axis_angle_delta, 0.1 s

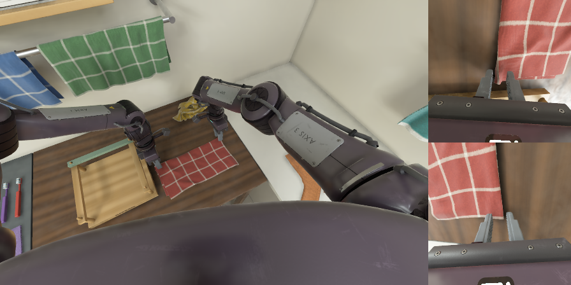R 549 -90 807, -20 -7 -98, 92 33 -21, 24. L 447 190 807, -19 -7 -98, -92 -33 21, 24. Base. Head -8 60. Camera 123 -8 1506, 49 -7 -87, -14 -99 0

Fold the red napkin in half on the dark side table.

right position: 1.0 0.5 0.9; rotation: -0.91 -0.37 0.17 0.1
left position: 1.0 0.4 1.0; rotation: -0.68 -0.54 -0.50 0.1
base: 0.0 0.0 0.0
